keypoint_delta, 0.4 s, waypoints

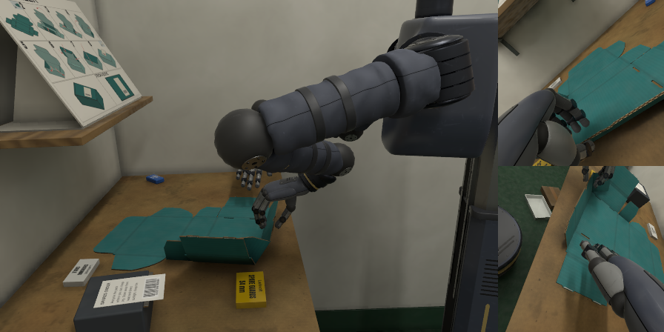R 25 427 1171, 3 99 11, -28 11 -95, 30, tips 56 104 74, 27 144 97, 4 154 102, -18 145 97, -40 123 85. L 36 416 835, -25 97 4, 96 26 -15, 20, tips 15 -28 124, 23 -63 125, 4 -63 125, -13 -63 122, -28 -61 109. Base. Camera 487, -1 31 95, 100 4 0

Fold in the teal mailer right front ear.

R560502501511494513505500516i500500500m500499501r500500500l500500500 L487467499513502495505501519t500503500i499495500m500496500r500495500l500492500 B500500500
